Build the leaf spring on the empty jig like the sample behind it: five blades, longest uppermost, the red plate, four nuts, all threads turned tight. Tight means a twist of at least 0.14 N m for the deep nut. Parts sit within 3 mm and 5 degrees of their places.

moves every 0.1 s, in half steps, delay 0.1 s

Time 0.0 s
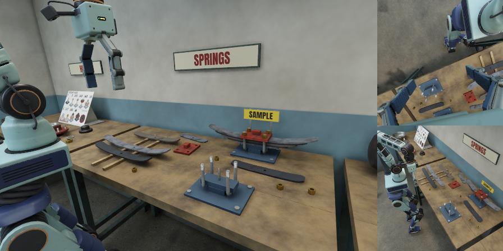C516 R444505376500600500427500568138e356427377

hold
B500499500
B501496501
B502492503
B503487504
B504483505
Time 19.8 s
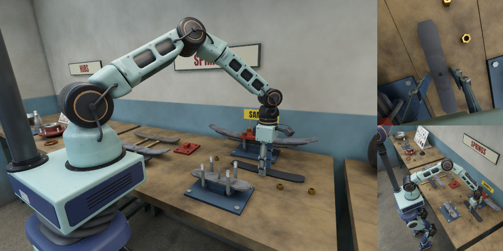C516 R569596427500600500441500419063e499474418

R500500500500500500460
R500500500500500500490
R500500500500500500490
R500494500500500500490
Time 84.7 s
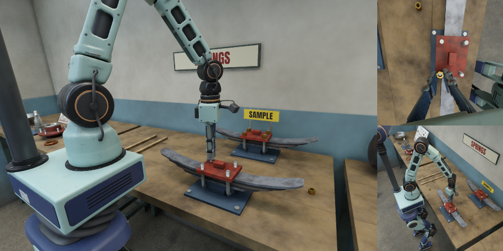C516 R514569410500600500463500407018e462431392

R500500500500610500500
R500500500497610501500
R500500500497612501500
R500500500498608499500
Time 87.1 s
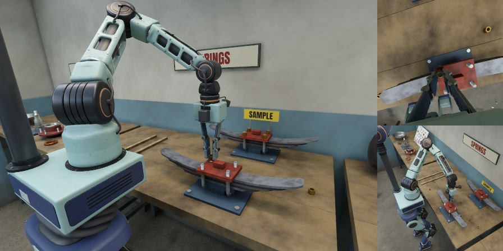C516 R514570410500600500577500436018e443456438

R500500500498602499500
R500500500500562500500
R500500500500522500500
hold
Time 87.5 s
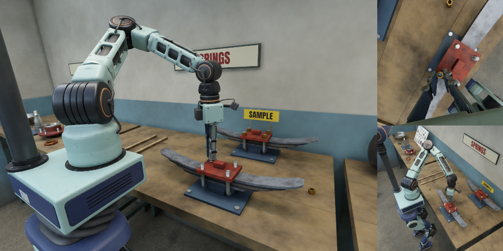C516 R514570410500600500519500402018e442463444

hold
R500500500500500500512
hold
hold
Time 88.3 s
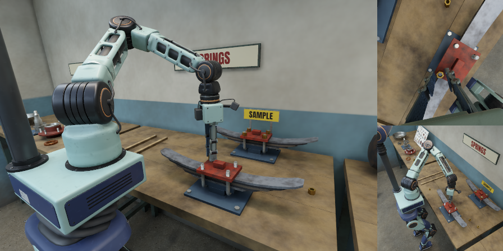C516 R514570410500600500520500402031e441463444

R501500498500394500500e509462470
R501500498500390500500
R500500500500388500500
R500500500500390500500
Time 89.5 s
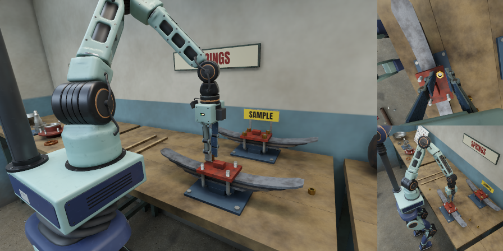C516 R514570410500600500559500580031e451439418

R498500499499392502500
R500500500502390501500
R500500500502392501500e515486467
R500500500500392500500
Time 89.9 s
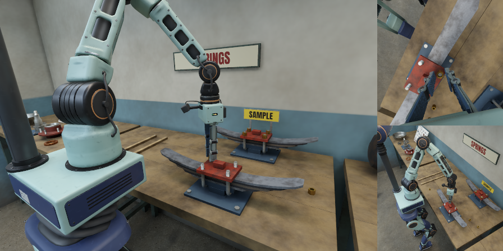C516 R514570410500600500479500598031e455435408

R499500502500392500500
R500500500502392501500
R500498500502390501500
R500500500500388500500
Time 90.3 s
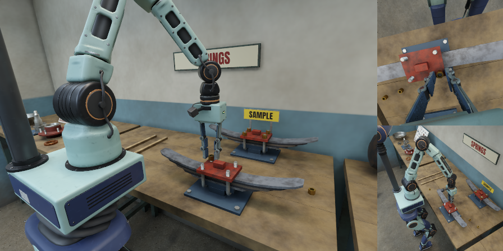C516 R514570410500600500409500542031e458433401

R500500500500390500500e509496482
R500500500500392500500
R500500500500392500500
R500500500502390501500
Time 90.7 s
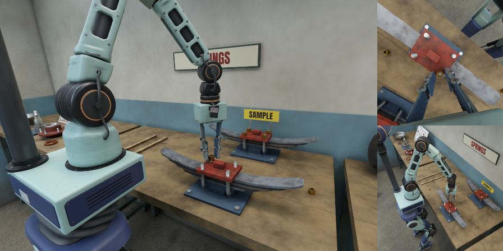C516 R514570410500600500409500459031e460432396

R500500500502390501500
R500500500500390500500
R500500500500392500500
R500500500502396501500
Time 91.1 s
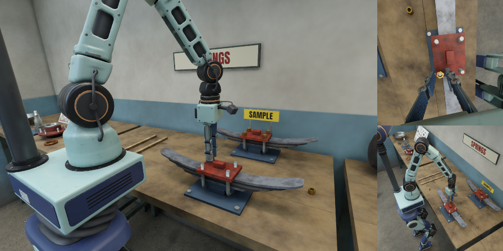C516 R514570410500600500459500409031e463431391

R500500500502438501500
hold
R500500500500498500500
hold
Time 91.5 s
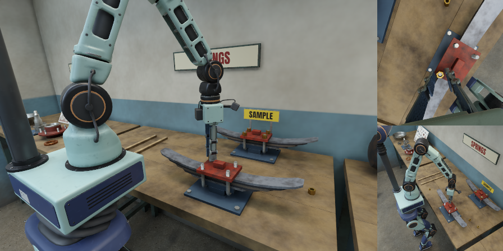C516 R514570410500600500517500402031e464431388

R500500500500500500470
hold
hold
hold
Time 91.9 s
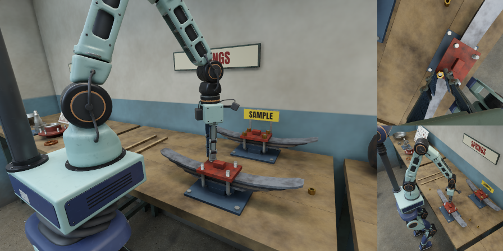C516 R514570410500600500518500402019e464431388

hold
hold
R500500500500508500500
R500500500500546500500
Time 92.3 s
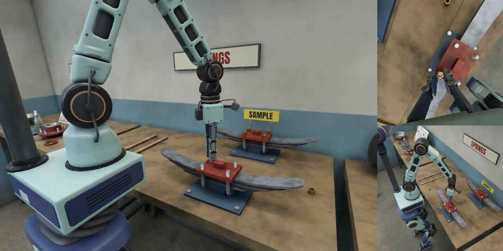C516 R514570410500600500517500401018e464431388

R500500500498588499500
R500500500498608499500
R500500500498610499500
R500500500498610499500
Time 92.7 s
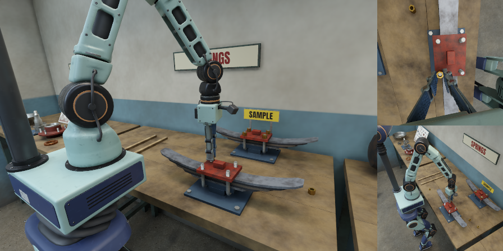C516 R514570410500600500454500411018e463431391

R500500500500612500500e488504528
R500500500500610500500
R500500500497610501500
R500500500497608501500
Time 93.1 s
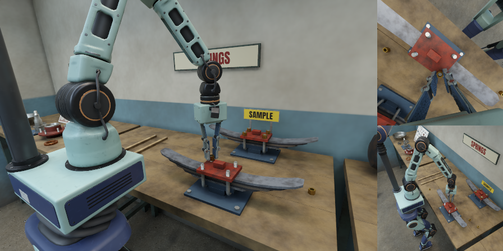C516 R514570410500600501403500476018e461432396

R500500500498608499500
R498500499500610500500
R498500499500610500500
R498500499497610501500e484510534
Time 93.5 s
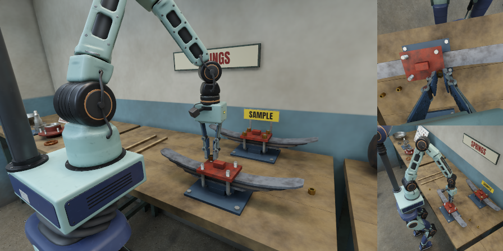C516 R514570410500600501417500555018e458433401

R498500499497610501500
R498500499498610499500
R498500499500610500500e482514541
R498500499500610500500
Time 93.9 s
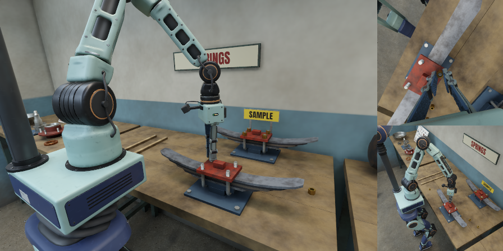C516 R514570410500600500486500599018e455435408

R498500499498610499500
R498500499497608501500
R500500500497610501500
R500500500498610499500
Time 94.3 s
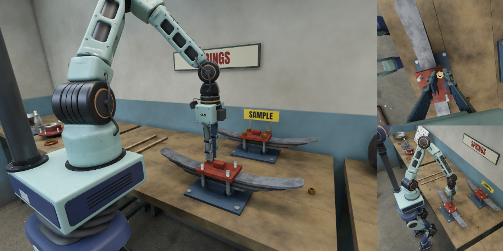C516 R514570410500600500564500577018e451439417

R500500500498610499500e479532550
R500500500500610500500
R500500500498608499500e480540551
R500500500498608499500
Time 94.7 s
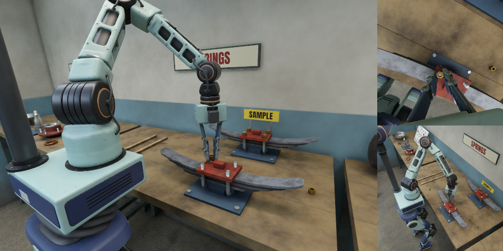C516 R514570410500600501600500504018e448445427

R500500500498612499500
R500500500500608500500
R500500500500610500500e486548543
R500500500498608499500
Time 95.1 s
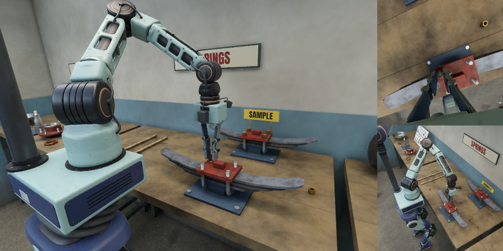C516 R514570410500600501570500428018e444454436

R500500500498602499500
R500500500500564500500
hold
hold
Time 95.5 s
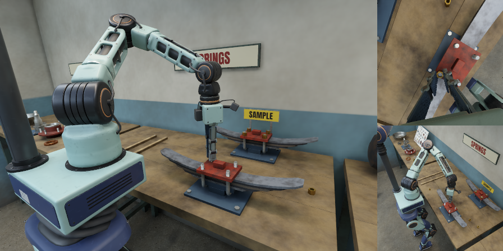C516 R514570410500600500517500402018e442462443

hold
R500500500500500500512
hold
hold
hold
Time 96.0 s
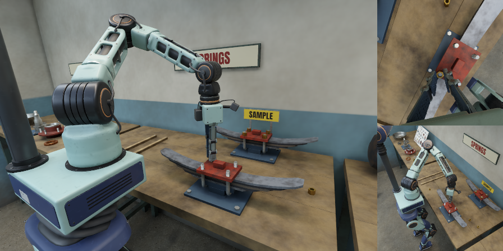C516 R514570410500600500517500401025e442462443

R500500500499474502500
R500500500499430502500
R500500500500402500500e508464472
R501498498500392500500
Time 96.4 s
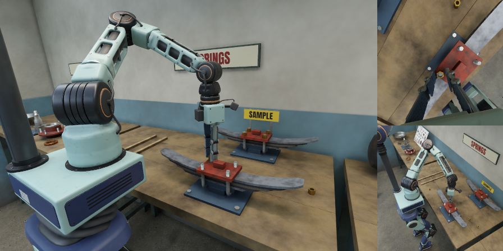C516 R514570410499600500541500409031e443459441

R500500500500388500500
R500500500500388500500e513460459
R500500500500390500500
R499500502502392501500
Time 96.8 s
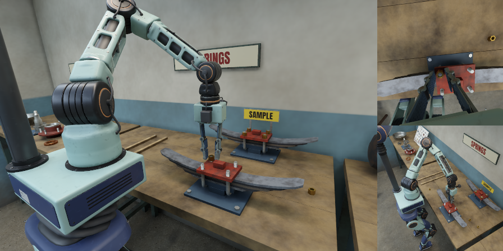C516 R514570410500600500595500469031e445450433

R500498500502390501500e518464455
R501498498500392500500
R500500500500388500500
R500500500500388500500
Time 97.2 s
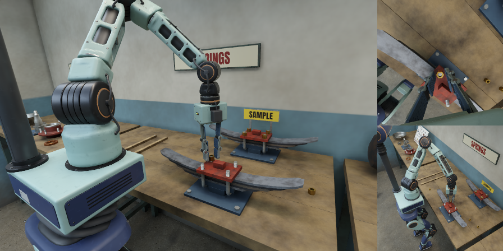C516 R514570410500600500587500549031e449443423

R500500500500390500500
R498500499500392500500e516482463
R500500500499390502500
R499500502501392503500
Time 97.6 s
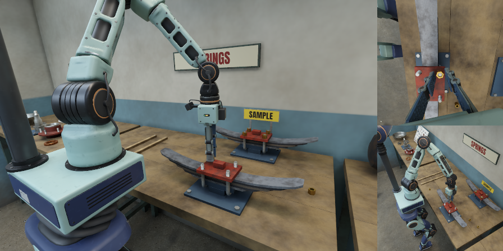C516 R514570410501600500521500598031e453437413

R500500500502392501500
R500498500500392500500
R500498500500390500500
R500500500502390501500e512494472
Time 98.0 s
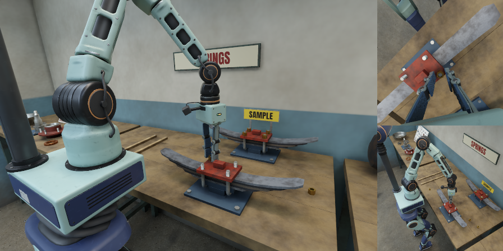C516 R514570410500600500442500581031e457434405

R500500500502392501500
R499500502500392500500
R500500500500390500500
R500500500502390501500
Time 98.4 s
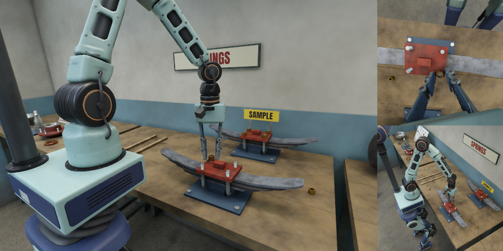C516 R514570410500600500401500511031e459432399

R500500500502392501500
R500500500500390500500
R500500500500390500500
R500500500502392501500e507498485
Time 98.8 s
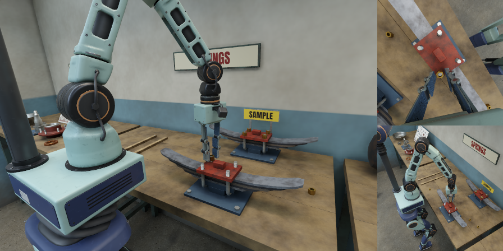C516 R514570410500600500426500433031e462432393

R500500500502392501500
R500500500500390500500
R501500498501414498500
R500500500502460501500
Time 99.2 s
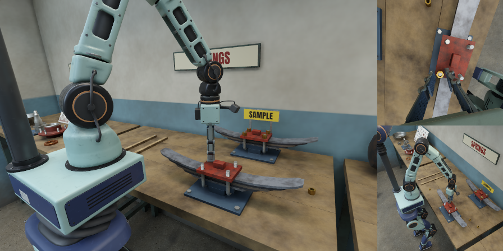C516 R514570410500600500500500400031e464431390

hold
R500500500500500500500
R500500500
hold
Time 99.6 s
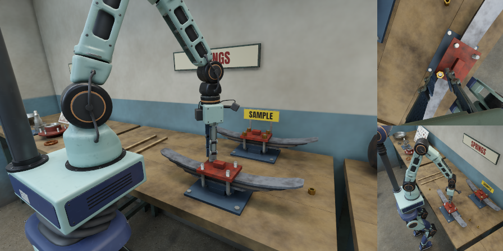C516 R514570410500600500517500402031e465431388

R500500500500500500470
hold
hold
hold
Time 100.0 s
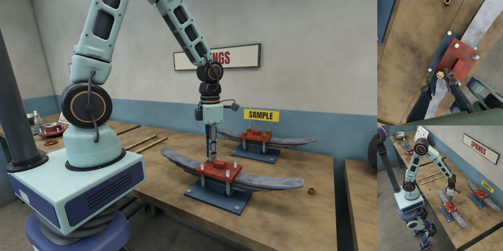C516 R514570410500600500518500402019e465431388

hold
hold
R500500500500526500500
R500500500500570500500
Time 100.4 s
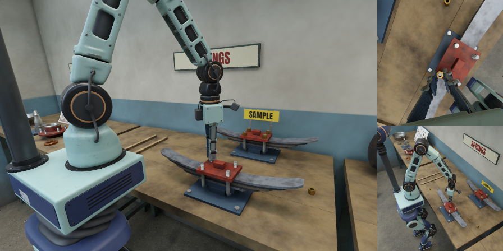C516 R514570410500600500515500401018e465431388

R500500500498600499500
R500500500498608499500
R500500500500608500500
R500500500500610500500
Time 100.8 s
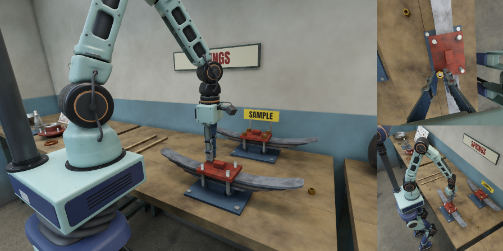C516 R514570410500600500445500417018e463431391

R500500500497612501500
R500500500497610501500
R500500500498610499500
R500500500500610500500
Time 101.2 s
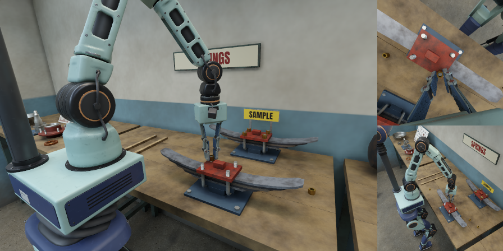C516 R514570410500600500401500485018e461432396

R498500499500612500500e488506530
R498500499498610499500
R498500499497608501500
R498500499499610502500
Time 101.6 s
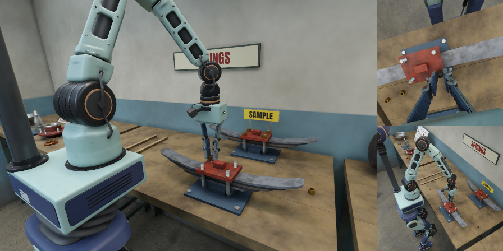C516 R514570410500600500423500564018e458433401

R498500499500610500500
R498500499498610499500
R498500499500610500500e482516541
R498500499500610500500
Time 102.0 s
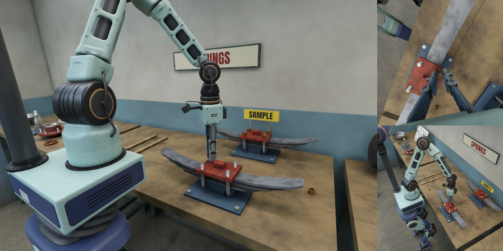C516 R514570410500600500496500600018e456435408

R498500499497608501500
R498500499497610501500
R498500499498610499500
R498500499500608500500
